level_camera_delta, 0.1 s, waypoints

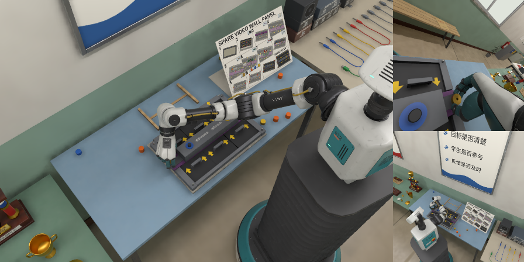R -112 1309 749, 0 100 1, -6 1 -100, 18, tips 14 29 124, 23 63 125, 6 62 125, -10 43 56, -22 42 51. Base. Camera 1367, -1 82 57, 100 1 0

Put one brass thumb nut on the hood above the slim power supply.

R500500501499569501486t502518495i499492498m499489495r500499500l501499500 B500500500
